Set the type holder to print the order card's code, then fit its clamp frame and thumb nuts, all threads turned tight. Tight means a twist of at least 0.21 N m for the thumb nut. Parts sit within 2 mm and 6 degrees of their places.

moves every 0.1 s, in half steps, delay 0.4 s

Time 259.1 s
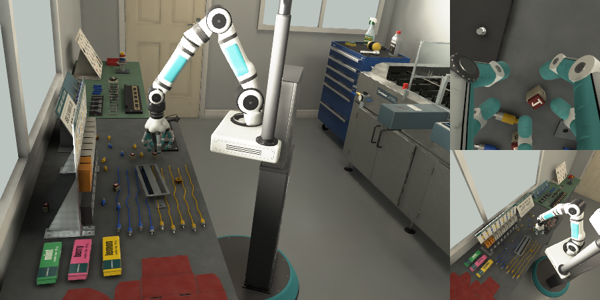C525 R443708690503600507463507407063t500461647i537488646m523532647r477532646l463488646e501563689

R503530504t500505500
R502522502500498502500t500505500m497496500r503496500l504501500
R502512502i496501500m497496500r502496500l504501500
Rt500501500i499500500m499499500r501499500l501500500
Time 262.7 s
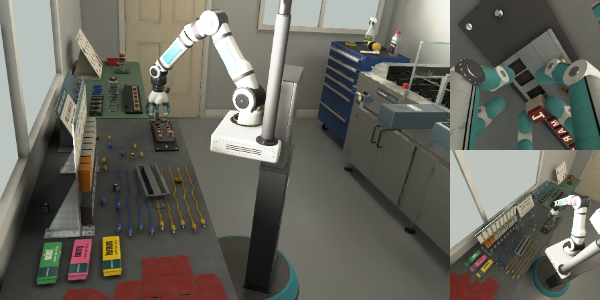C525 R432702765498600507522507403048t500468647i531490646m519526647r481526646l469490646e496571720

R502514498500504500500m497500500
R502518498
R500518500500502500500
R502518500
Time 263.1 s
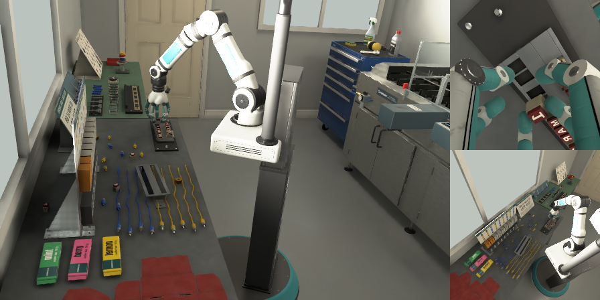C525 R432703765498600507522507403048t500468647i531490646m519526647r481526647l469490646e496571720

R502516500m498499499r502499499
R502512500
R502508500
R502506500
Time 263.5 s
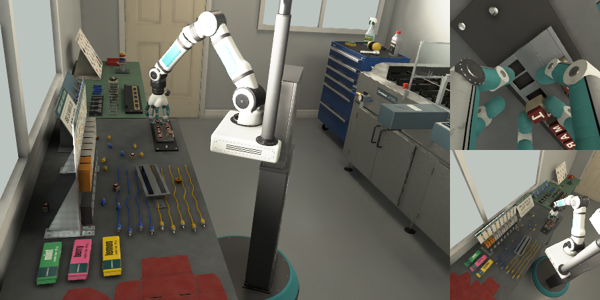C525 R431706765499600507520507402048t500468647i531490646m518526647r481526647l469490646e494573721

R502504500
Rr502500500
hold
hold
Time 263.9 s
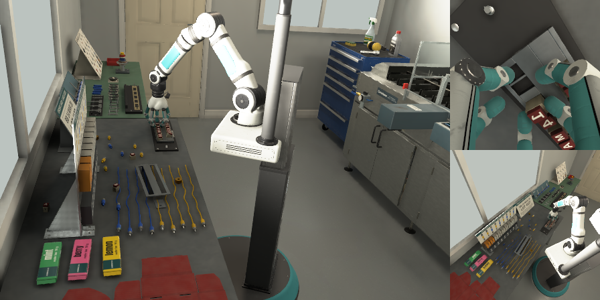C525 R432710765499600507520507402048t500468647i531490646m518525647r481525646l469490646e493574722

R500500502t500496500i504499500m500504499r499504500l497499500
R501500504t500493500i507498500m503508499r496508500l494498500
R501498504m503508499r495509500
Rm503507500r496505500
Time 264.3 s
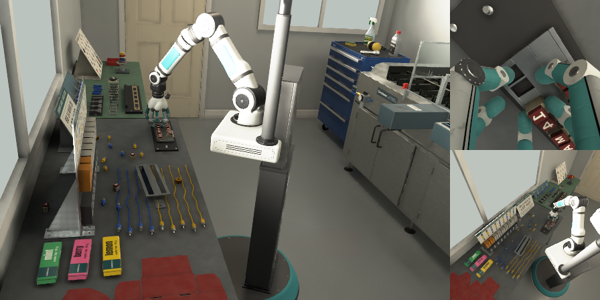C525 R432710765499600507520507402047t500468647i531490646m519525647r482525646l469490646e492575722

Rm502502501r498501500
R502494500m501499501
R502490500
R502486500
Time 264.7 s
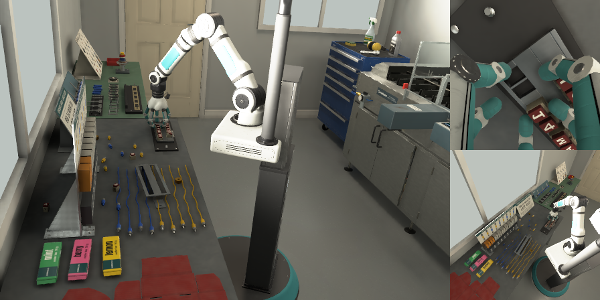C525 R431710765499600507520507402061t500462647i536488646m521532646r478532646l464488646e492575723

R499474494
R495460483
R480454447498502498500
R466460411495504497500
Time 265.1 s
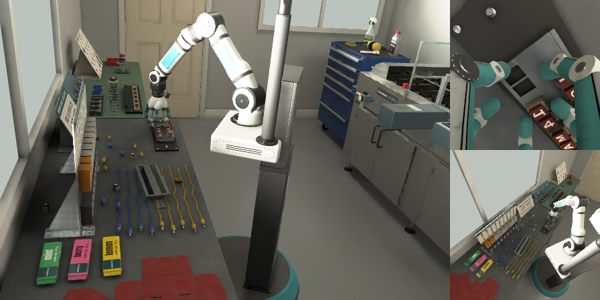C525 R431709765499600507520507402063t500461647i537488646m523532647r477532646l463488646e493574722

R453476386495506497500
R447492375493506497500
R445498374493504497500
R441498376493504497500
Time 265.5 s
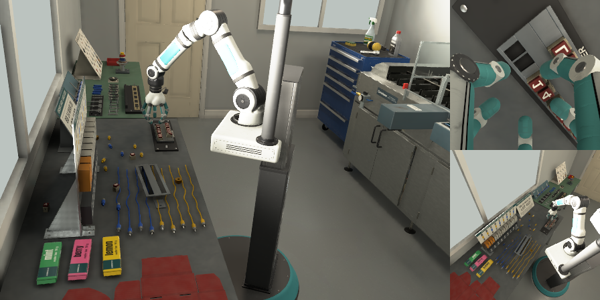C525 R429702760499600506519506402063t500461647i537488646m523532647r477532646l463488646e495571718

R438500379493504497500
R432500380491502497500
R428498383491500497500
R423498388493500497500
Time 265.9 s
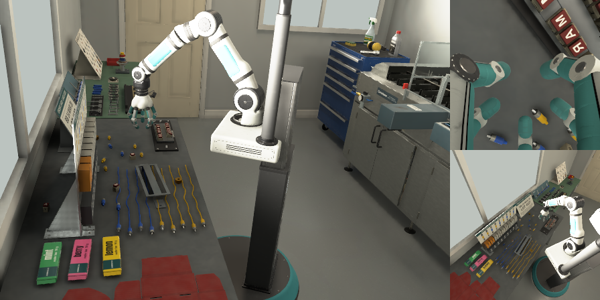C525 R416699731502600502515502401063t500461647i537488646m523532647r477532646l463488646e491571708

R416498395493500497500
R411500400493500497500
R407498409494500499500
R406498419494500499500
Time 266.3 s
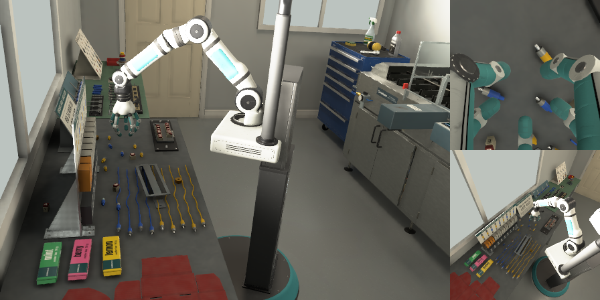C525 R401699704505600498514497401063t500461647i537488646m523532647r477532646l463488646e482576699

R422498437
R437500454498502500500
R445496467498504500500
R450500470498506500500
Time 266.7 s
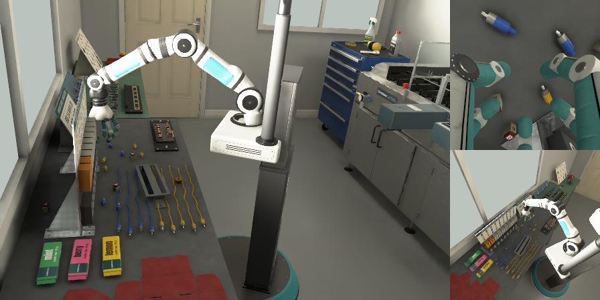C525 R380699683508600494514493401063t500461647i537488646m523532647r477532646l463488646e469590690

R456512469498512502500
R464526470498516502500
R480536477498514502500
R494538489498510502500
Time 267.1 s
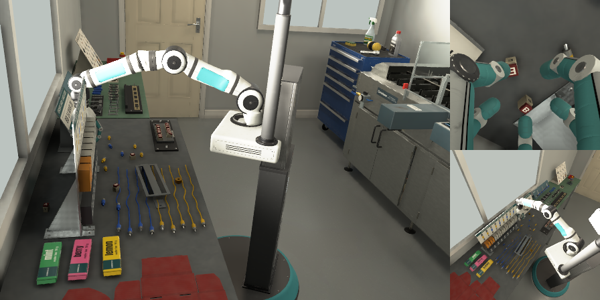C525 R368699674509599493512492401063t500461647i537488646m523532647r477532646l463488646e460606686

R502522498
hold
R504498501
hold
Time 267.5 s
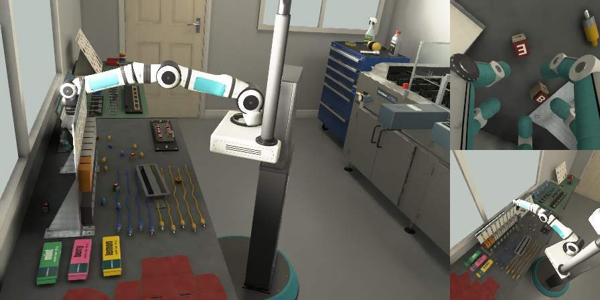C525 R359706667507599491502491400063t500461647i537488646m523532647r477532646l463488646e455621683

R504498499502498502500
R505506493507494503500
R508514486511490502500
R508522486511488502500
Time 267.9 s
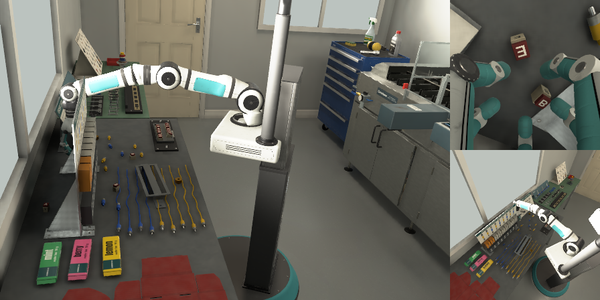C525 R359708667507599491501491400063t500461647i537488646m523532647r477532646l463488646e454622683

R506524489509490503500
R505520495506494501500
R506512499
R504504501
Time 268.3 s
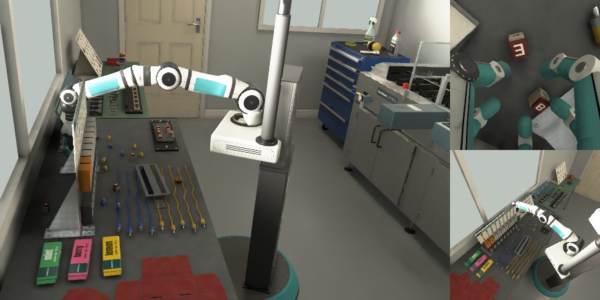C525 R360711665506600496506496400063t500461647i537488646m523532647r477532646l463488646e455622681

hold
hold
hold
hold
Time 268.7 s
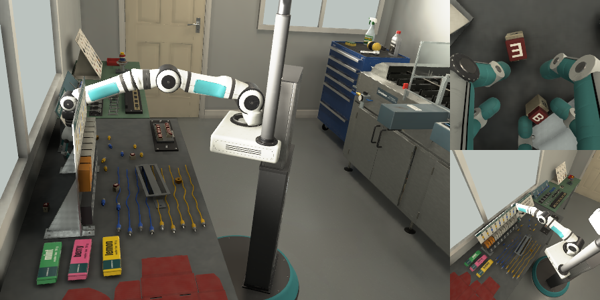C525 R360715663506600500510500401063t500461647i537488646m523532647r477532646l463488646e454624679

hold
R505496503
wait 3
Rt500502500i499500500m499499500r500499500l501500500
Rt500505500i496501500m497496500r502497500l504501500
hold
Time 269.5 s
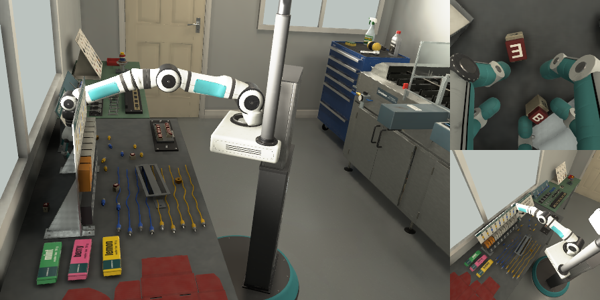C525 R361715664505600500510500401063t500461647i537488646m523532647r477532646l463488646e455624679

Rt500505500m497496500r502497500l504502500
Ri496501500m498496500r502497500l504502500
Rt500502500r502497500l503501500
Ri497501500r502497500
Rt500501500i500501500r500499500
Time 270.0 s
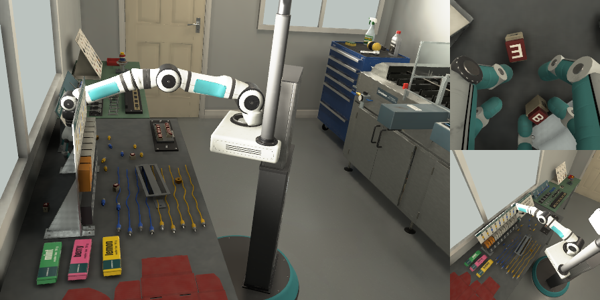C525 R361715664505600500510500401055t500465647i534489646m521529647r478530646l466489646e455624679

Rt500502500m499499500
Rt500501500i499500500m499500500r501499500
Rt500499500
Rt500499500
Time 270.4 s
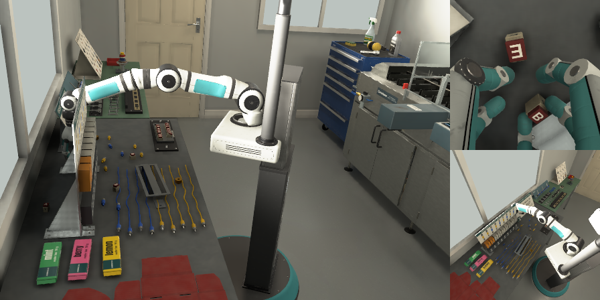C525 R361715664505600500510500401049t500468647i531490646m519526647r480527646l469490646e455624679

hold
Rr502499500
hold
hold
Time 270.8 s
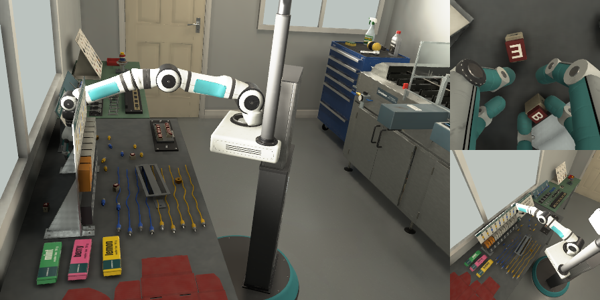C525 R361715664505600500510500401048t500468647i531490646m519525647r480526646l470490646e455624679

R502494502
R502478502m499501500r502500500
R500458502
R494438511500504502500
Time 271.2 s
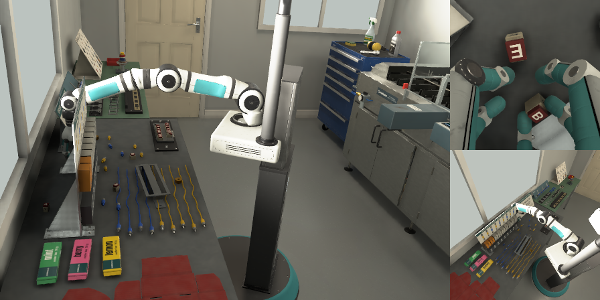C525 R361715664505600500510500401048t500468647i530490646m519525647r481526647l470490646e455624679

R492430524500508500500
R509450537500508500500
R532478543500506500500
R548492540
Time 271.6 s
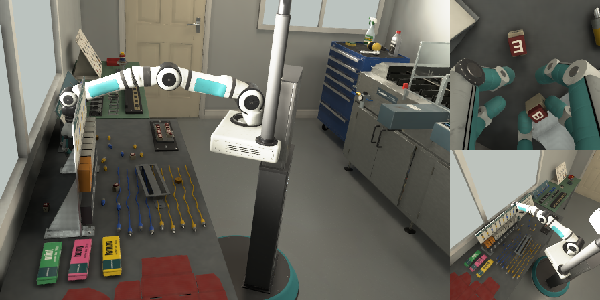C525 R360709664505600500510500400048t500468647i530490646m519526647r481526647l470490646e455622679

R554496539m498499499
R559498544
R568496553
R586496570
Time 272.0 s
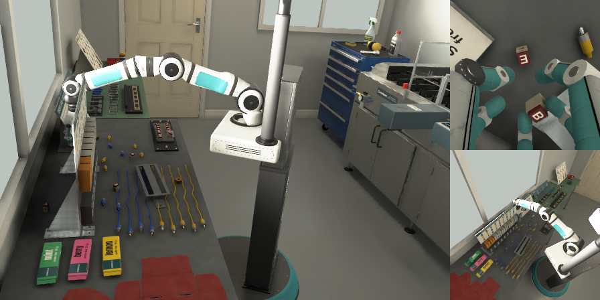C525 R362701670505600500505500400048t500468647i530490646m519526647r481526647l470490646e457613682

R597496586500498500500
R599498598
R595498603500498498500
R588498608500498498500m498500500
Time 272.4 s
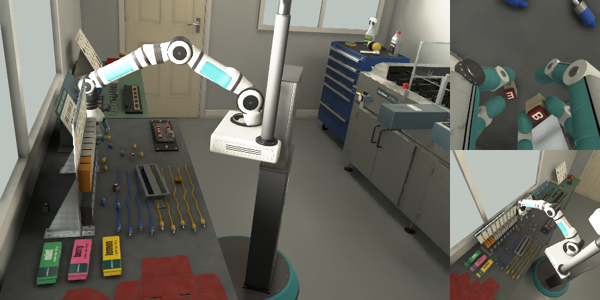C525 R377701682505600500505500400048t500468647i530490646m519526646r481526647l470490646e465596687

R583498613
R578498618
R572498619
R564498623r502499499
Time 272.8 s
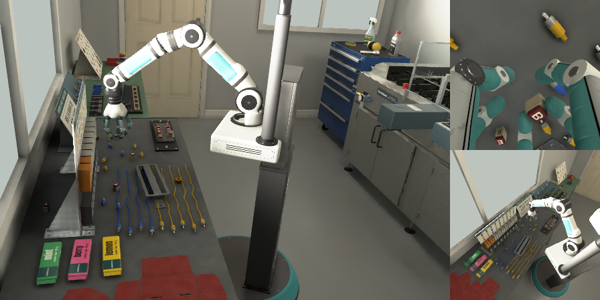C525 R395700700505600500506500400048t500468647i530490646m519526646r481526647l470490646e477581695

R561498625
R557498628
R555500628
R549500627502502500500
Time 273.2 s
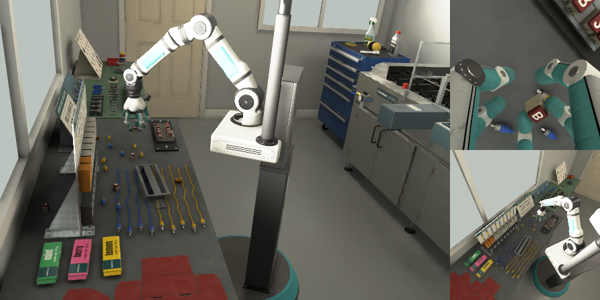C525 R413700728505600499506499400048t500468647i530490646m519526647r481526647l470490646e486574706

R544500620r502500500
R532506588m498499500
R521512551
R508508521
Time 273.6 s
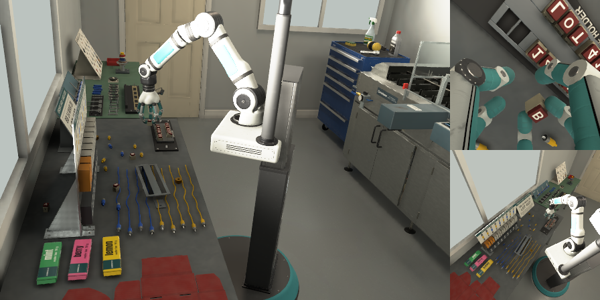C525 R425701756505600499506499400048t500468647i530490646m519526647r481525646l470490646e491573717

R503502506m498499499
hold
R502498498
hold
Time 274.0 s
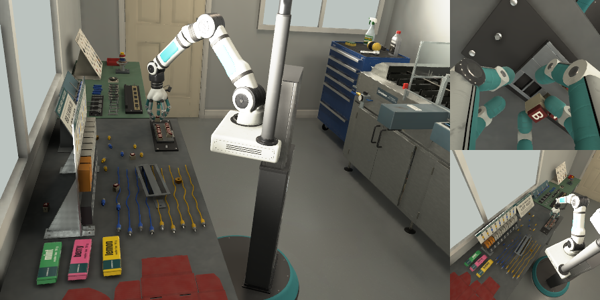C525 R431702773505600500505499400048t500468647i530490646m519526647r481525647l470490646e493576726

hold
R502498498
R500498498
R500500498r502500499
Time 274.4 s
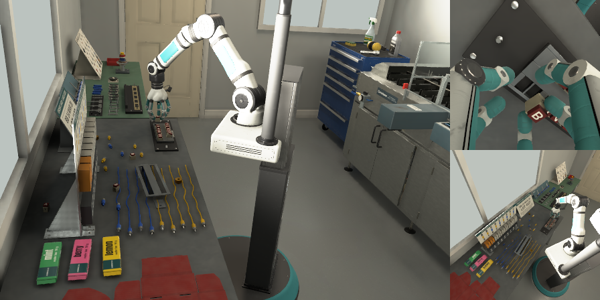C525 R431703773505600500505500400048t500468647i530490646m519525647r481526647l470490646e493576726

hold
hold
hold
hold
R500504498500492500500m498500499
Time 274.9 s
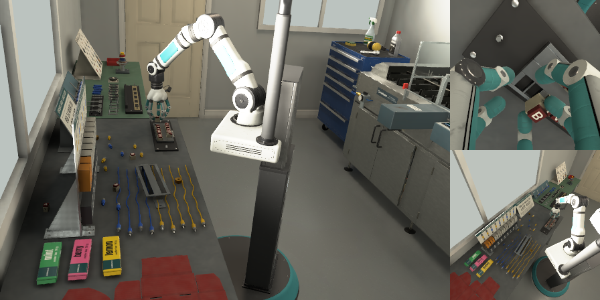C525 R431703773505600500505500400048t500468647i530490646m519525647r481525647l470490646e493576726

R499512496500482500500
R499518496500484500500r503500500
R500520498500492500500m498500500
R500518500
R502516500
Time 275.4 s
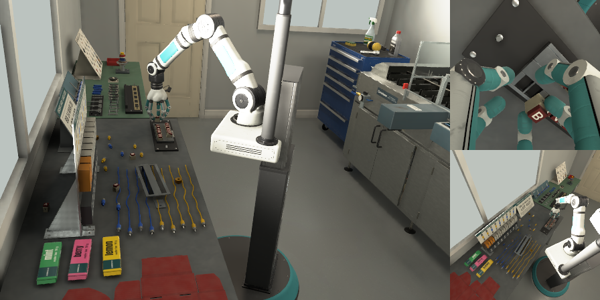C525 R431703772505600500508500400048t500468647i530490646m519525646r481526646l470490646e492577726

R502512500m498500500r502500500
R502508500
R502506500m497500500
R502504500
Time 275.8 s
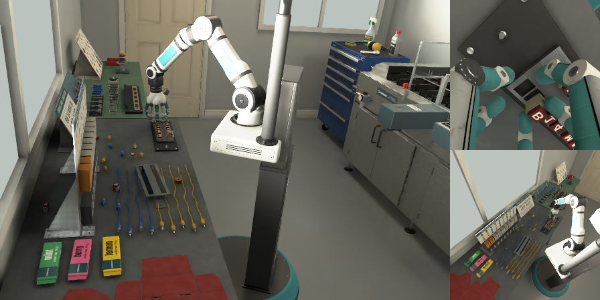C525 R430708772505600501515500401048t500468647i530490646m519526646r482526647l470490646e490579727

hold
hold
R502500502t500498500i502500500m500502499r502502499l498500500
R503500504t500495500i505499500m502505499r499505499l495498500
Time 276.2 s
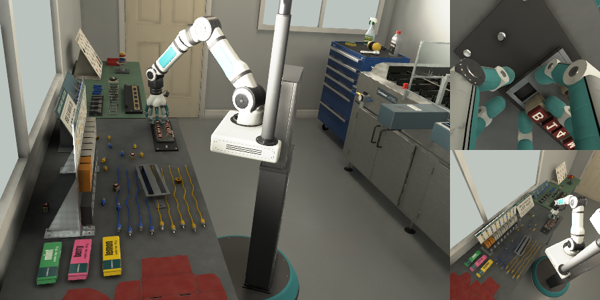C525 R430710772505600501515500401048t500468647i530490646m519526647r481526647l470490646e489580728

R503500504t500493500i507498500m504507499r498507499l493498500
R501498504m505507500r497507499
R500496502m504503501r497506500
R502494500m502500501r498501500
